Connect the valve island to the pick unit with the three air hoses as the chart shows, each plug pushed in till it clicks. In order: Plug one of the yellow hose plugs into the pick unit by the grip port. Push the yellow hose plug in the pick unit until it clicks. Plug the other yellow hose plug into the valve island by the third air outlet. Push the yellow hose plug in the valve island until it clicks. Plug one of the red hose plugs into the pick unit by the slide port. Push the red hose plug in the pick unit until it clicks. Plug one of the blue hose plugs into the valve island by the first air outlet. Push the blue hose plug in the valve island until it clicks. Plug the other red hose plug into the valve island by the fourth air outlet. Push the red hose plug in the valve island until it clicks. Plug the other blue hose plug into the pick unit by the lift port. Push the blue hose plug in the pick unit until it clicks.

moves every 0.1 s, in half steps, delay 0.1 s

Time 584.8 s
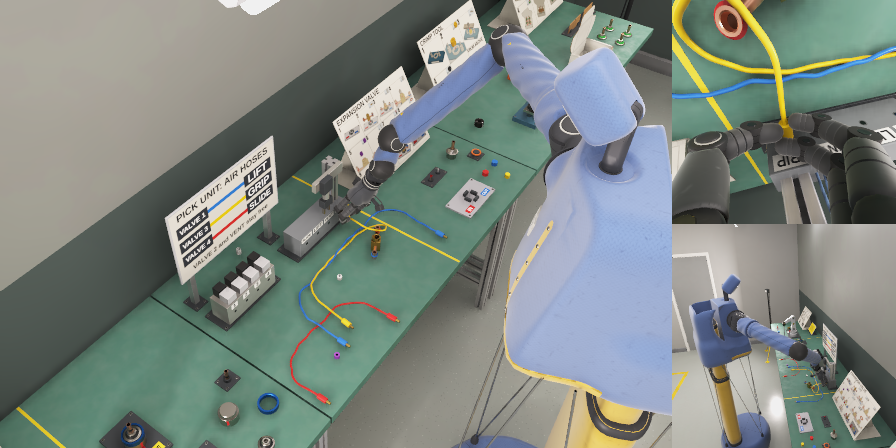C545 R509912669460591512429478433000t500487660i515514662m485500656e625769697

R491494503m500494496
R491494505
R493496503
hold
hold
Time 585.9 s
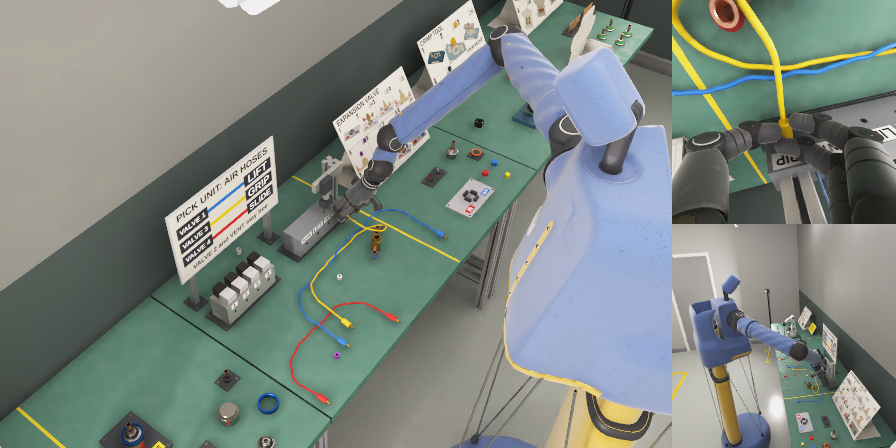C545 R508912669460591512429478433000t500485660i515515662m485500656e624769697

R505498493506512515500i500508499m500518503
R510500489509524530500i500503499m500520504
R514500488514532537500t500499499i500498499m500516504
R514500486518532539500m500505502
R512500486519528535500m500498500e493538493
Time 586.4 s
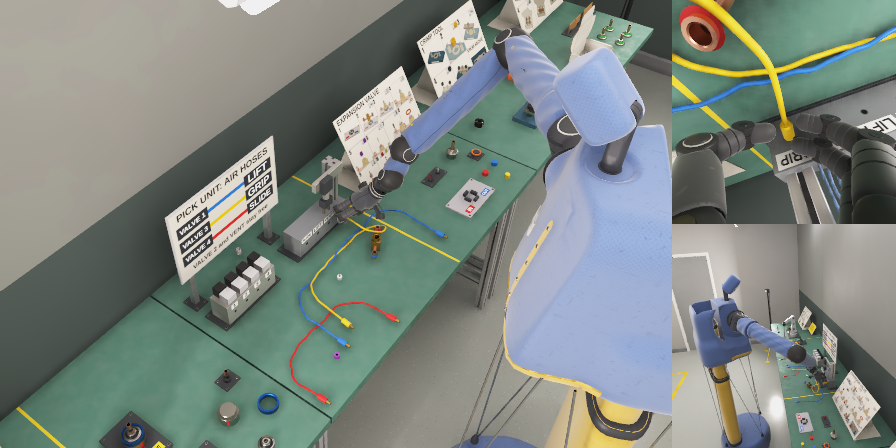C545 R509912668448581525424469443021t500479659i515522661m485522660e629773697

R514500490518524529500m500495500
R511500492515520523500t500501500
R509502493510512514500i500499500
hold
hold
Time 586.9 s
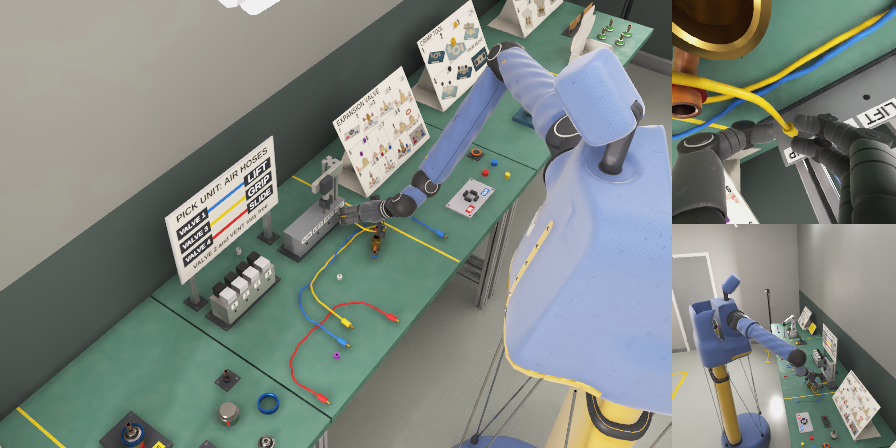C545 R511912667439564546422458453017t500479659i515520660m485519660e626782695

hold
hold
Rt500501500i500498500m500498500
R498498498t500504500i500495500m500495500
R498498500t500505500i500495500
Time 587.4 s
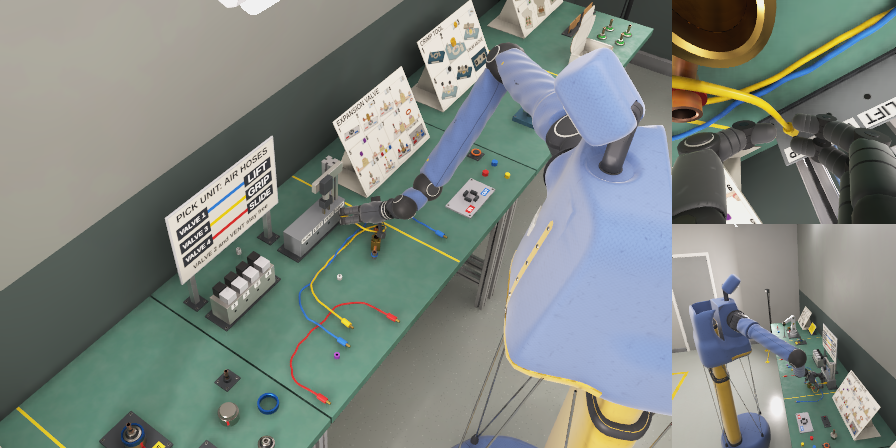C545 R511912667438563547422458453016t500480659i515518660m485518660e625782695

Ri500495500m500495500
R500496500t500504500i500495500m500495500
Rt500504500i500495500m500495500
Rt500504500i500495500m500495500
R500496498t500504500i500494500m500495500
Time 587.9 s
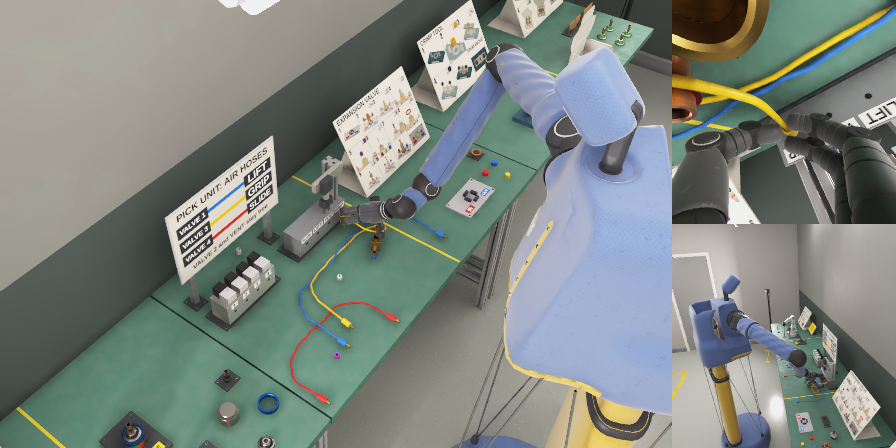C545 R510913667438563547422458453001t500487659i515511661m485511660e625782695

R496496501t500504500i500494500m500495500
R493496503t500505499i500494499m500495500
R491494507t500504498i500496498m500498499
R486494512t500511492i500490494m500493495
R480494513t500518488i500485491m500489492
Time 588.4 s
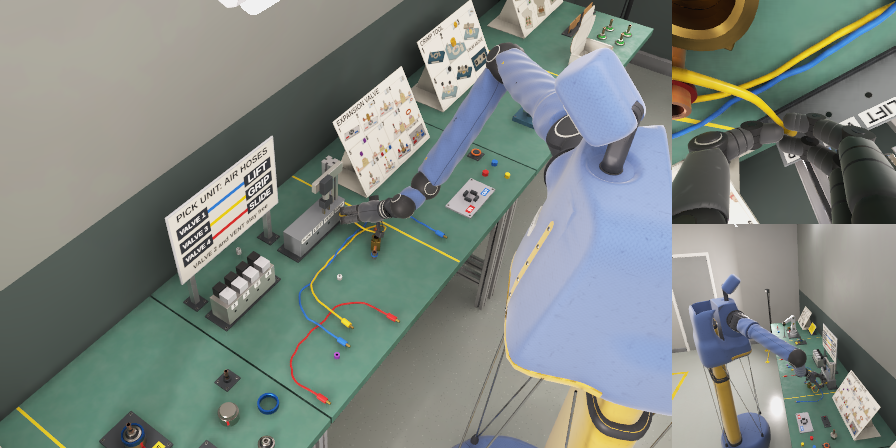C545 R510912668438563547422458453000t500488660i515508661m485505660e625782695

R477494515t500520486i500483490m500488492
R480494513
R482494511i500484491m500492495
Rt500519488
R484494510
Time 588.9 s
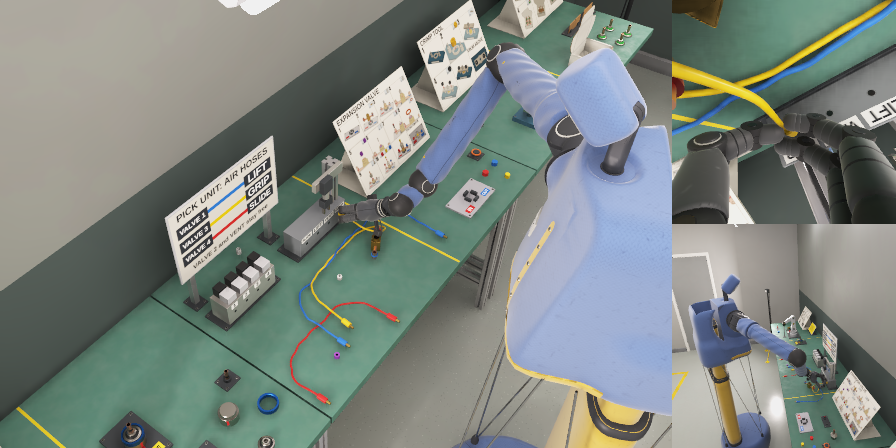C545 R508912669438564546422459453000t500489658i515508659m485499656e625782695

R491494505
R498494498
R505494493
R510494489
hold
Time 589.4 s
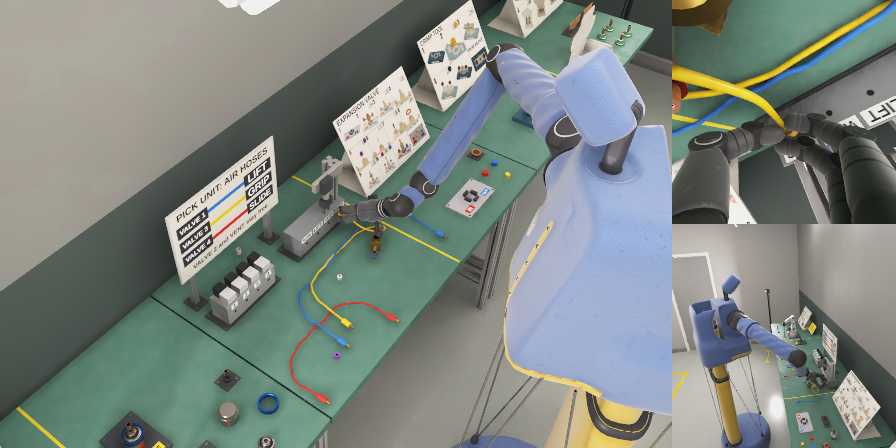C545 R509912669438563547422458453000t500490658i515508660m485500657e625782695

Rt500517488i500484491m500493495
Rt500515490i500485492m500494496
R505496495500500500500t500513491i500487493m500496497
Rt500512493i500488494m500497498
R503498496t500506495i500494496m500503500
R500498498t500495499i500505498m500513501
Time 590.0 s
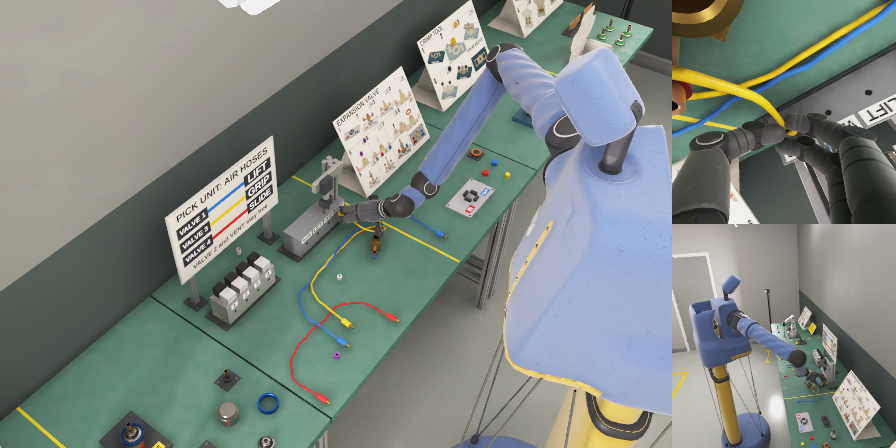C545 R509912668438563547422458453000t500490659i515509661m485500658e626782695

R500496498t500488500i500512499m500518502
Rt500486501i500514500m500518503
R501494496t500489501m500512502
R501490496t500496500i500504501
R509472491i500501500e507482505
